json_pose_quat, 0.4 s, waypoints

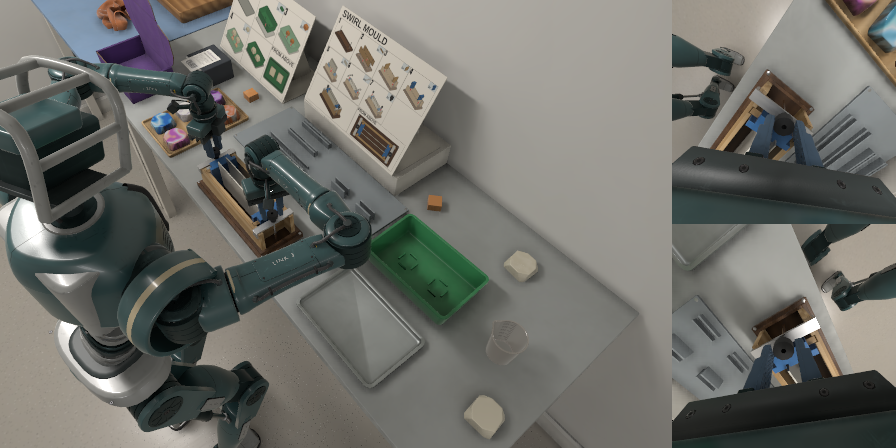R 400 -53 124, 0 0 -100, -89 46 0, 31. L 450 224 124, 0 0 -100, 96 28 0, 28. Base. Camera -71 -669 1087, 46 39 -80, 66 -75 1
{"right": {"position": [0.400, -0.053, 0.124], "rotation": [0.000, -0.521, 0.853, 0.001], "gripper": 0.031}, "left": {"position": [0.450, 0.224, 0.124], "rotation": [0.001, 0.601, 0.800, 0.002], "gripper": 0.028}, "base": [0.000, 0.000, 0.000]}

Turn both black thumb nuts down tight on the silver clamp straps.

{"right": {"rotation": [0.001, -0.490, 0.872, 0.000], "gripper": 0.000}, "left": {"rotation": [0.001, 0.632, 0.775, 0.002], "gripper": 0.000}}
